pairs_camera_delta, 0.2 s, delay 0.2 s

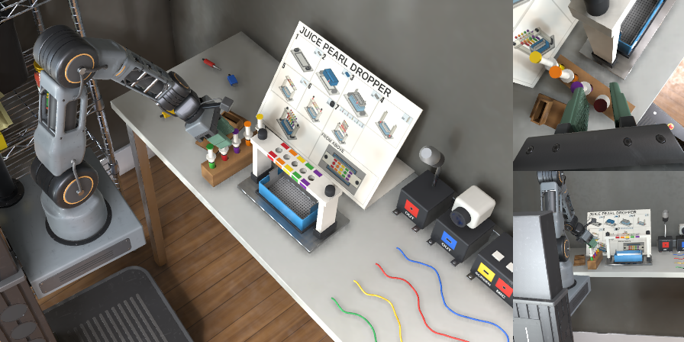R -80 -87 1781, 65 54 54, -13 77 -62, 32. Base. Camera 1471, 0 -62 -78

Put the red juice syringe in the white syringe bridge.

position x=+0 y=+0 z=+0 grip=-32 | base forward=+0 left=+0 turn_left=+0.0
